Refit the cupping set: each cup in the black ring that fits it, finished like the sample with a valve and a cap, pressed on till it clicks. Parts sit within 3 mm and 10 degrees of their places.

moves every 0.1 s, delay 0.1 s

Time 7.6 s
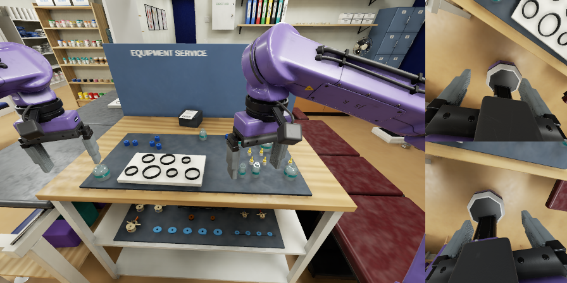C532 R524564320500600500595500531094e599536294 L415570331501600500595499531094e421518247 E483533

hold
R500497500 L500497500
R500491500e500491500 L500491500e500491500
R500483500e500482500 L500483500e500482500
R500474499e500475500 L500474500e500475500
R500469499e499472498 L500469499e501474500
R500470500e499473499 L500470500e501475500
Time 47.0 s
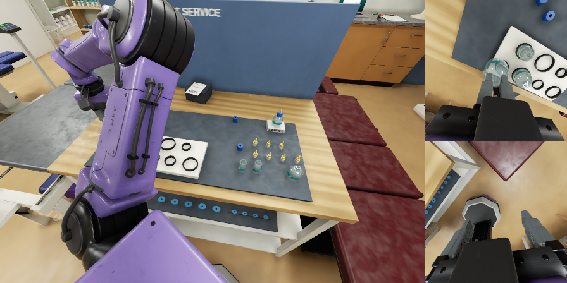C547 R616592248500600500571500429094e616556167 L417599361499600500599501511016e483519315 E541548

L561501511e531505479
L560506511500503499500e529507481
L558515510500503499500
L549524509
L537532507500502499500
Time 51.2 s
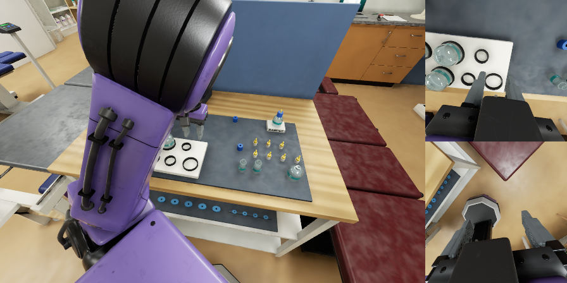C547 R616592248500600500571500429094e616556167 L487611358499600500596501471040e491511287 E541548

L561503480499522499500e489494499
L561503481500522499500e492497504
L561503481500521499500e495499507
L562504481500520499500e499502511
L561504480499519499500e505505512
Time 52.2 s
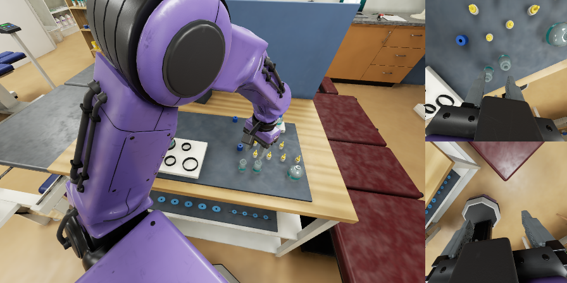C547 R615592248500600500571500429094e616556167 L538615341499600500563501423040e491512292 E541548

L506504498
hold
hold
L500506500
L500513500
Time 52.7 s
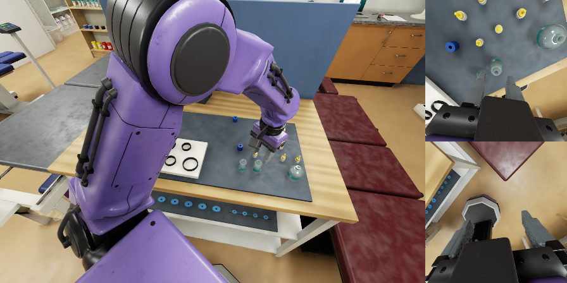C547 R616592248500600500571500429094e616556167 L542617340500600500561500421040e492513294 E541548

L500519500
L500520500
L500517500
L500513500
L500507500
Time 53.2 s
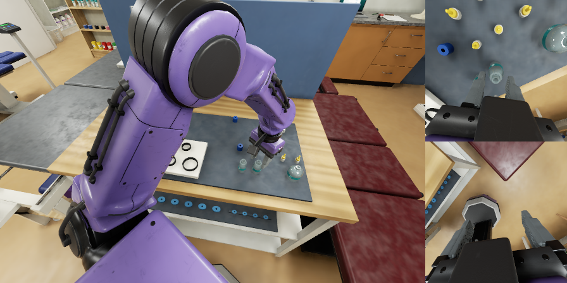C547 R616592248500600500571500429094e616556167 L543625340500600500561500421040e495516296 E541548

hold
hold
L500500500500501500500
hold
hold
L499500500500500500470
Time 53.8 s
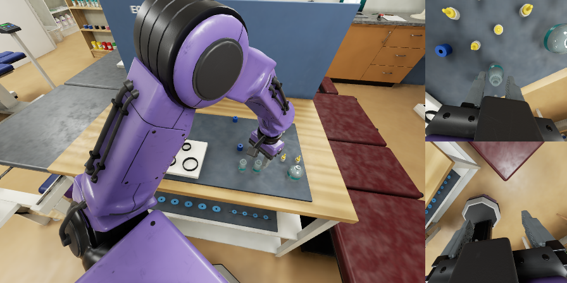C547 R616592248500600500571500429094e616556167 L543626340500600500561500421040e496516297 E541548

hold
hold
hold
L500498500
L500492500500500500494
L500484500500500500504
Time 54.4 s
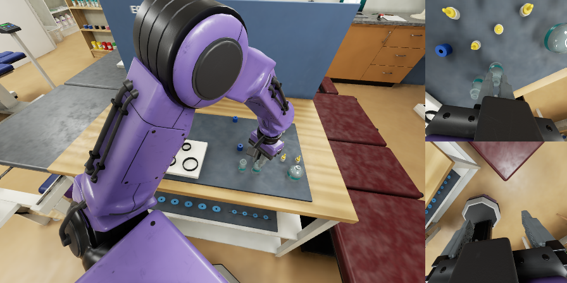C547 R616592248500600500571500429094e616556167 L542626340500600500561500421016e496516297 E541548

L498470500
L494459500
L481452502
L467454503
L451466504
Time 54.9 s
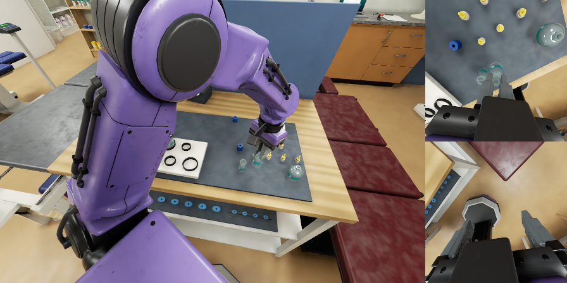C547 R615592248500600500571500429094e616556167 L540613340500600500561500421015e489511292 E541548

L442480504499499501500e455484492
L447494503e436492522
L461500502499500501500e419506553
L473503504e413521567
L476503505e425531559
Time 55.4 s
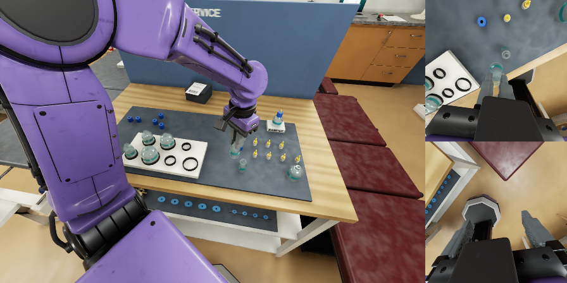C547 R616592248500600500571500429094e616556167 L519603341500600499561500421015e463505297 E541548

L476503504e435537547
L472504502e434550544
L466504502e428571545
L459506504e427593541
L454507505
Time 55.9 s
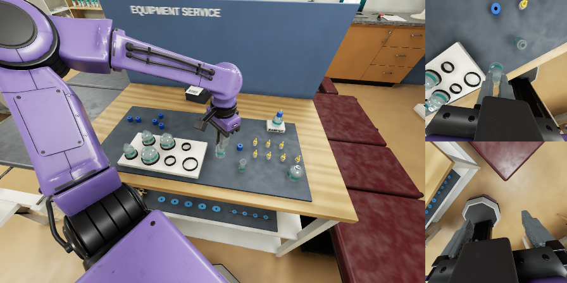C547 R615592248500600500571500429094e616556167 L506605343500600500561500421015e429525320 E541548

L451508505
L450507504
L446508504e474613486
L440510505500500501500e478588469
L437512506e476555458
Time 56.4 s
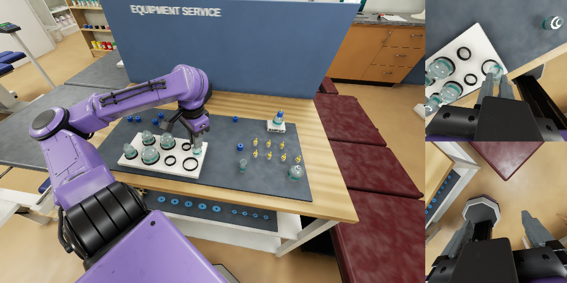C547 R616592248500600500571500429094e616556167 L485607344502600500561499421015e407578326 E541548

L441512505500499502500e474528455
L456511503e479511464
L471511502e486505474
L486508501
hold
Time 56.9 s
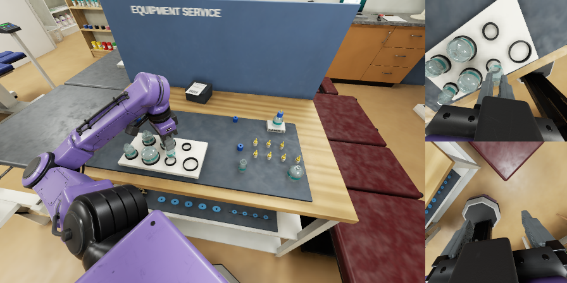C547 R616592248500600500571500429094e617556167 L462613347501600500562499422015e397595308 E541548

L499501499
hold
L500500499
L500501500
L500506500
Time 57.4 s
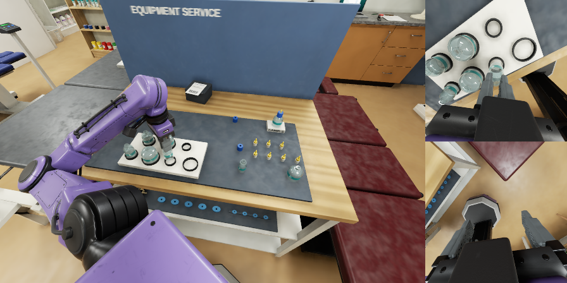C547 R616592248500600500571500429094e616556167 L460614347500600500562500421015e396596307 E541548

L500511500
L500515499e500508494
L500515499e500508494
L500513499e499505494
L500509500e499503496
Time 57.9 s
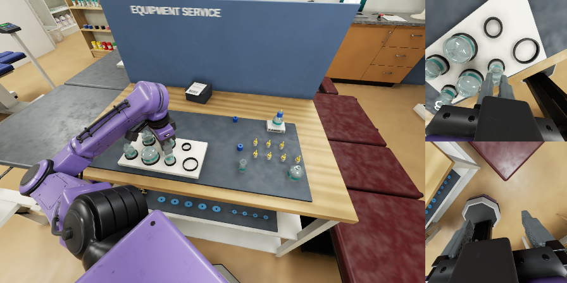C547 R616592248500600500571500429094e616556167 L460619346500600500562500421015e396598305 E541548

L500505500
hold
hold
L500501500500500500525
hold
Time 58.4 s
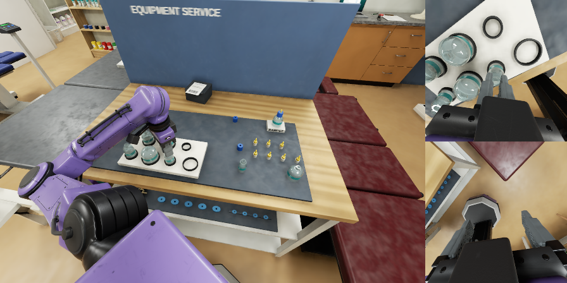C547 R616592248500600500571500429094e616556167 L460621346500600500562500421015e396599304 E541548

hold
hold
L500498500
L500491500
L501482500
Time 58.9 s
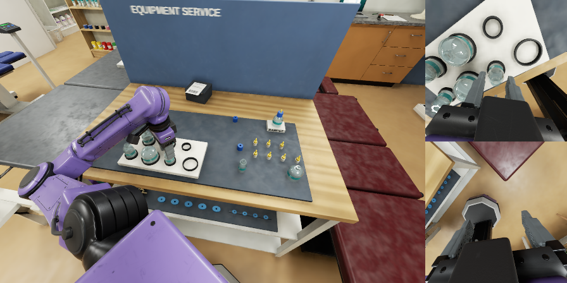C547 R616592248500600500571500429094e616556167 L460621346500600500562500421040e396599304 E541548

L504477500
L510477499
L523483498
L538489497500499500500
L551495496500498500500
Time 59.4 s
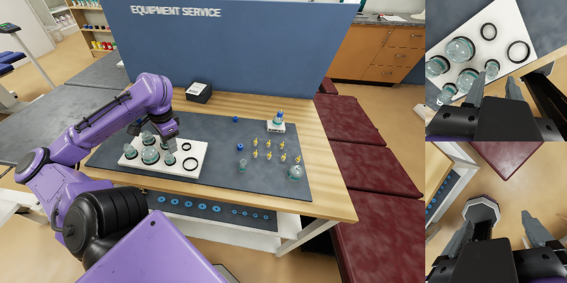C547 R616592248500600500571500429094e617556167 L466612346500600500562500421040e397591309 E541548

L559499495
L562502494500498500500
L563503494500498499500
L563503494501497499500
L563504495501497498500
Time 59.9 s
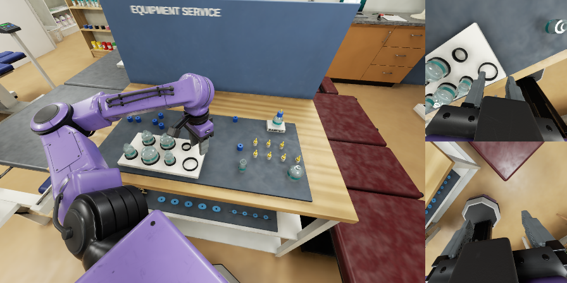C547 R616592248500600500571500429094e616556167 L492612344499600500564500424040e409571328 E541548

L563505494501497498500e556460525
L563506494500498498500e558468521
L559506495500498498500e557475516
L552507496e551484512
L539509497
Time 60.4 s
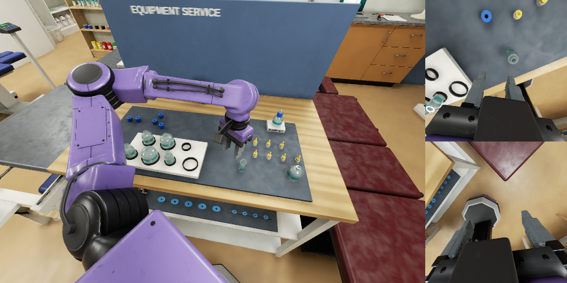C547 R616592248500600500571500429094e616556167 L520614341499600500568501426040e434552339 E541548

L526509498500499499500
L513507499
hold
hold
hold
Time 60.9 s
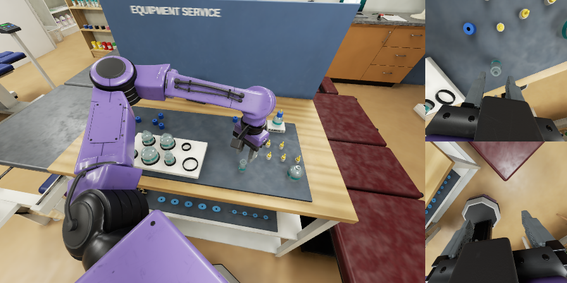C547 R616592248500600500571500429094e616556167 L529618340499600500568500427040e446550342 E541548

hold
L499506501
L499513501
L499519500
L500520500
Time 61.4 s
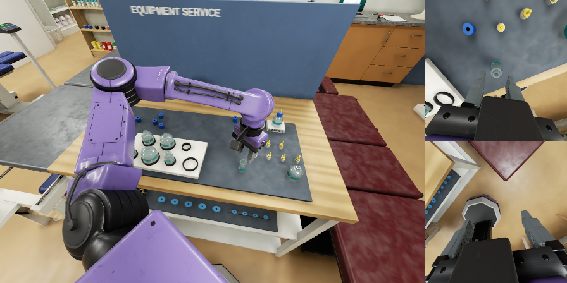C547 R616592248500600500571500429094e616556167 L529620341500600500568500427040e446550342 E541548

L500517500
L500512500
L500507499
hold
hold
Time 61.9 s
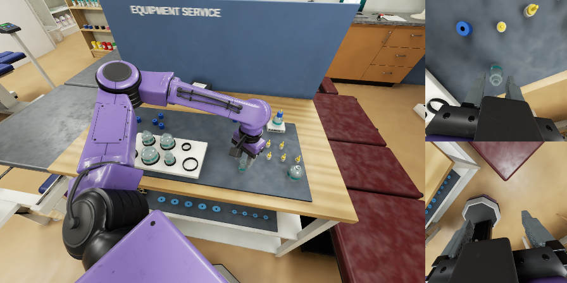C547 R616592248500600500571500429094e616556167 L529626340500600500568500427040e447553343 E541548

hold
L500500501500500499470
hold
hold
hold
L500499499
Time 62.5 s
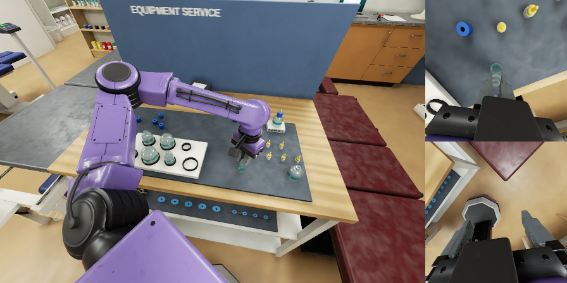C547 R616592248500600500571500429094e616556167 L529627341501600500568499427016e447553343 E541548

L500492499500500500493
L499485500e497497498
L495476502e492495497
L488473505500499501504e485496496
L473473512
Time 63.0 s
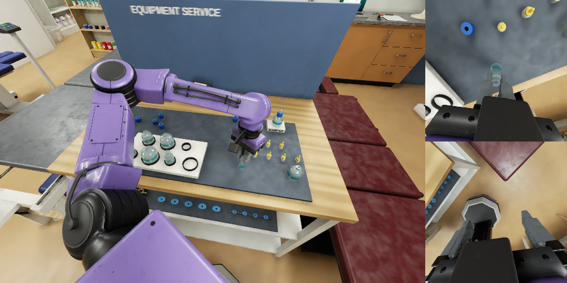C547 R616592248500600500571500429094e616556167 L528621341501600500568499427016e445552342 E541548

L459480518500498501500
L448486523500497500500
L443491524500496500500
L441495525500496501500
L441497525500496502500
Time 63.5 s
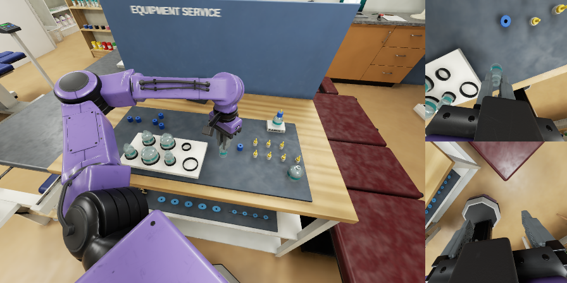C547 R616592248500600500571500429094e617556167 L508613350502600500571499430016e427556337 E541548

L441498526500496502500
L441499525500496501500
L445501523500496501500
L452503521
L464505516500498502500
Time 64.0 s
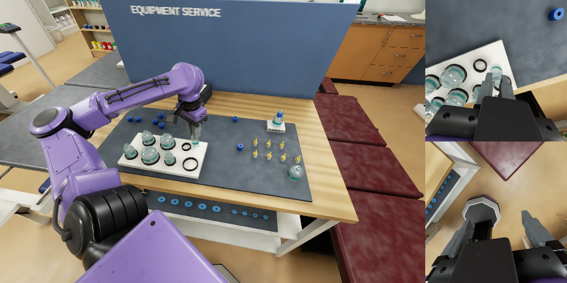C547 R616592248500600500571500429094e617556167 L482612360502600500575499434016e408573327 E541548

L476506511
L488505505
hold
hold
hold
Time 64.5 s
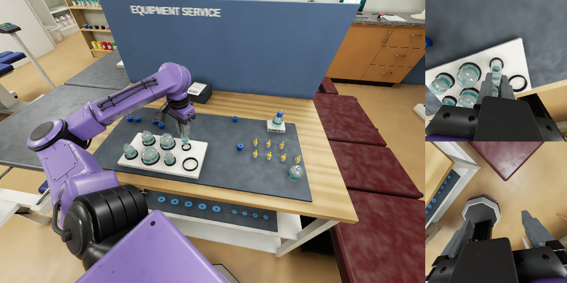C547 R616592248500600500571500429094e616556167 L474614364500600500576500435016e404579323 E541548

L500506500
L501512500
L500516500
L500515500
L500512500
L500509499
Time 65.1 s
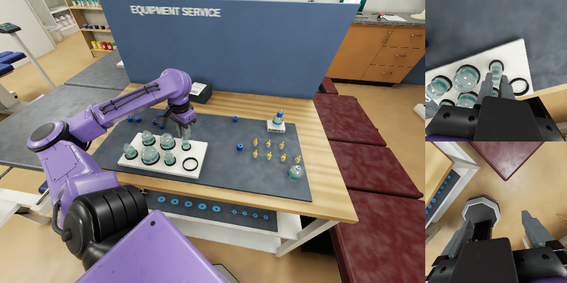C547 R616592248500600500571500429094e616556167 L474619364500600500576500435016e403581322 E541548

L500505500
hold
hold
L500500500500500500524
hold
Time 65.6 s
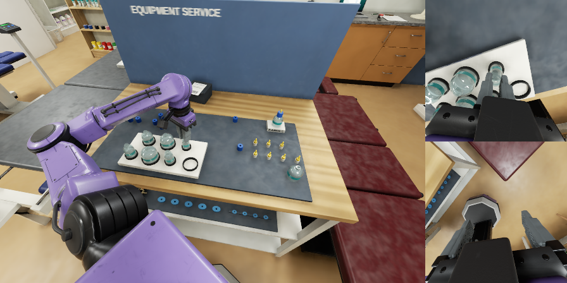C547 R616592248500600500571500429094e616556167 L474621364500600500576500435016e403581322 E541548

hold
hold
L500498500
L500490500
L501481500
L505476499
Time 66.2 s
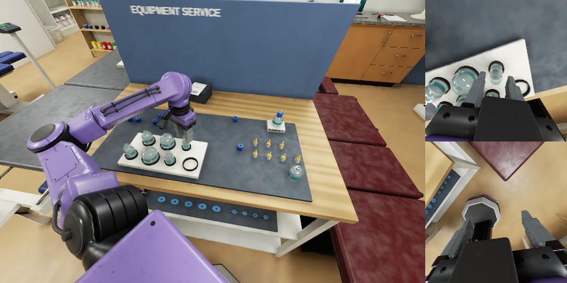C547 R616592248500600500571500429094e616556167 L474619364500600500576500435040e403581322 E541548

L511478496
L525483492
L540489488
L552495484500501500500
L559498482e534461524
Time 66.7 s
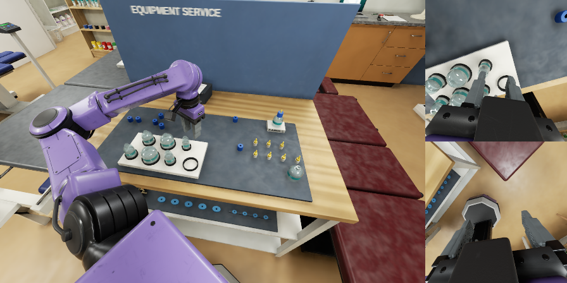C547 R616592248500600500571500429094e617556167 L484611361500600500576500435040e408573327 E541548

L561501481
L562502481500501499500
L562503481
L563503481
L563503480500501498500e557478513
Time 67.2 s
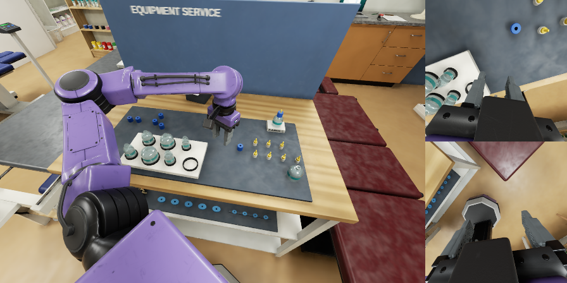C547 R616592248500600500571500429094e617556167 L512612353499600500575501434040e427555337 E541548

L563503481500502498500e558482509
L563503481e559488506
L562503481e561490502
L563502481500501499500e561493498
L563502481e561496494
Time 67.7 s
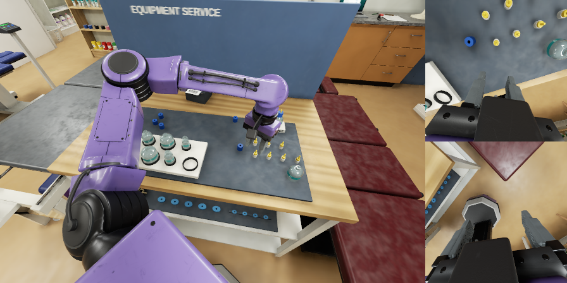C547 R616592248500600500571500429094e616556167 L540613344499600500574500433040e454546341 E541548

L563503481e561501491
L562504481500501499500e559504487
L557506482e555507485
L550507484e548509484
L537509489501501498500
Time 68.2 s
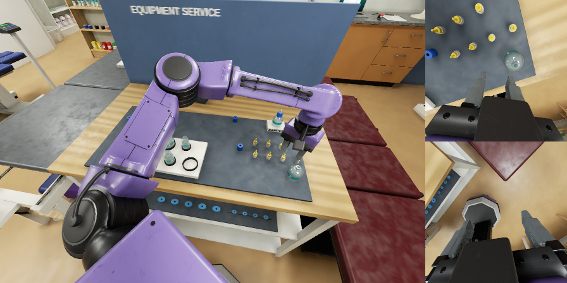C547 R615592248500600500571500429094e616556167 L567615336499600500573501432040e482546337 E541548

L525509493
L513506498
hold
hold
L500500500500500500500
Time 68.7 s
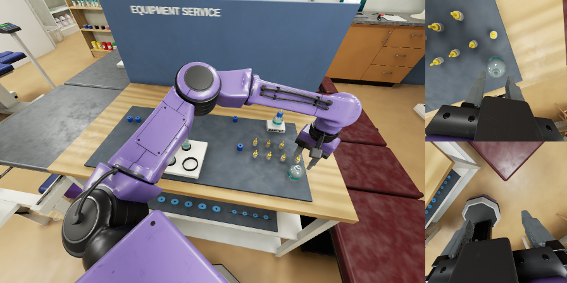C547 R616592248500600500571500429094e616556167 L576617334500600500573500431040e493549333 E541548

hold
hold
L499506500
L499512500
L499519499
L499520500
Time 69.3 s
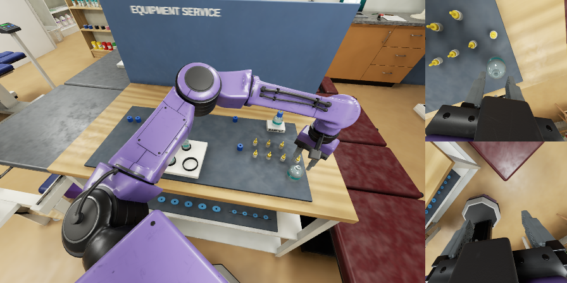C547 R616592248500600500571500429094e616556167 L576619334500600500573500431040e493550333 E541548

L499518500
L500512500
L500507500
hold
hold
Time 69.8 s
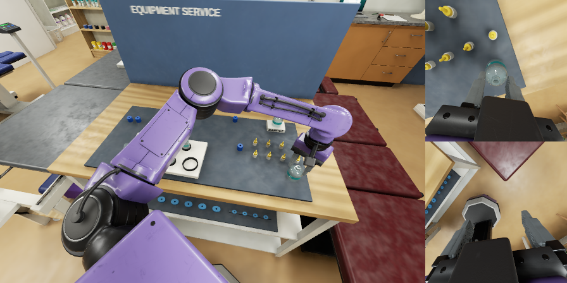C547 R616592248500600500571500429094e616556167 L576626334500600500573500431040e494552334 E541548

hold
L500499500500500500470
hold
hold
hold
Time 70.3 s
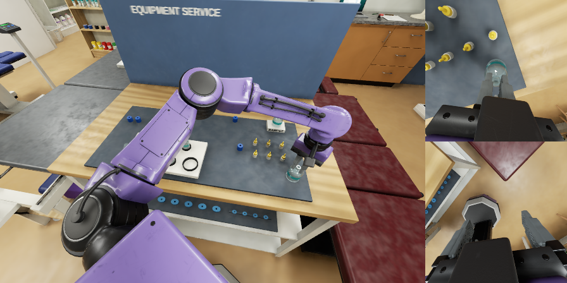C547 R616592248500600500571500429094e616556167 L576626334500600500573500431017e494552334 E541548

L500499500
L500493500500500500493e498500501
L499485500e496497501
L494477501
L486472501
L470474503500499500500
